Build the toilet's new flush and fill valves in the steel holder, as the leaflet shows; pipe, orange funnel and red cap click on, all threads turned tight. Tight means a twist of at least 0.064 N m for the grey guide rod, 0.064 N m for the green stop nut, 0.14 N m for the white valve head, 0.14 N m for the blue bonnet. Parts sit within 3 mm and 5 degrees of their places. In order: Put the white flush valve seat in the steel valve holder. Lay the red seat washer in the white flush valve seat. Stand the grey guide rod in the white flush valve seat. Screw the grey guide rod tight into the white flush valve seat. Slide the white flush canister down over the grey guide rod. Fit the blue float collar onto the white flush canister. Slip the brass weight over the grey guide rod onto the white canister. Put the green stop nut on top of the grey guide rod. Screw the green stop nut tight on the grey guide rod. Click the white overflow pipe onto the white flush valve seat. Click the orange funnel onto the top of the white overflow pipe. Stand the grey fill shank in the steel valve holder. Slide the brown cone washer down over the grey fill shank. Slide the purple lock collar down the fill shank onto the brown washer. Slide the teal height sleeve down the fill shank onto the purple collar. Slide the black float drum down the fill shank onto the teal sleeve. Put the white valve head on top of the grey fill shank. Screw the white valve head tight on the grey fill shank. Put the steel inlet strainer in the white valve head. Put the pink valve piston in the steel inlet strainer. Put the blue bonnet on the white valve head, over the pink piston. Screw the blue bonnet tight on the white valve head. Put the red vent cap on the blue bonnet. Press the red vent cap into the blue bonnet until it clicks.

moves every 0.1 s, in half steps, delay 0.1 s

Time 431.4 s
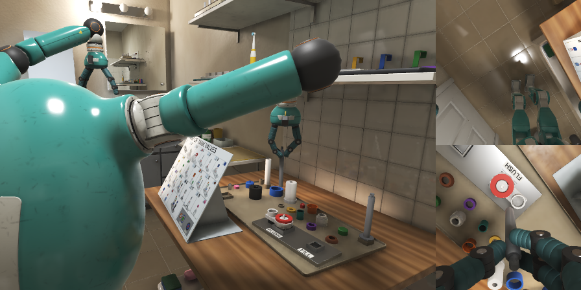C512 R553548456502599511402500520002t500491645i512509646m488511646e544488373 L383503527500600501599500484126t500575645i512426647m488426647e334480484

B491494492
hold
hold
hold
hold
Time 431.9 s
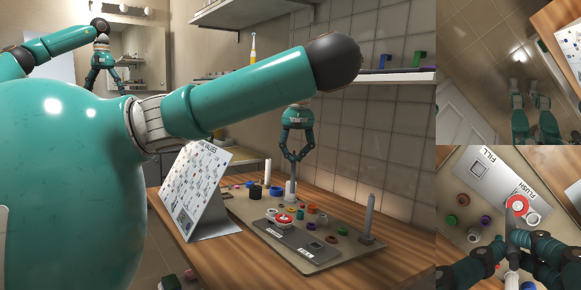C512 R555548451502599510402500522002t500491645i512509646m488511646e545488369 L387504525501600500598499482126t500575645i512426647m488426647e336480482

hold
hold
hold
R497518508500474500500
R494536516500448500500
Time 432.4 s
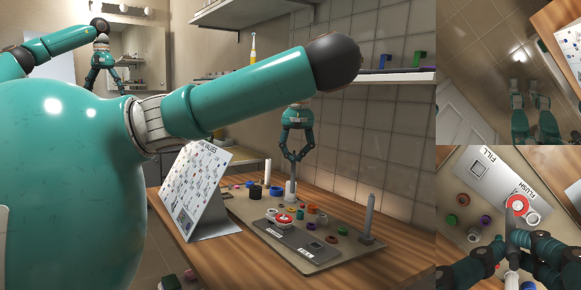C512 R556548450502599510402500520002t500491645i512509646m488511646e545489370 L387504524501600500598499482126t500575645i512426647m488426647e336480482

R494544516499440502500
R494540516499438502500
R494538516500436500500
R494538516500438500500
R493540517500438500500
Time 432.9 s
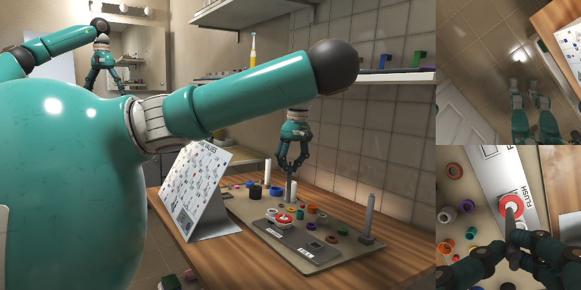C512 R554560455496599510407500462002t500491645i512509646m488511646e548491376 L387504524501600500598499482126t500575645i512426647m488426647e336480482

R493540517500442500500
R496526509500466500500
R499508502500488500500
hold
hold
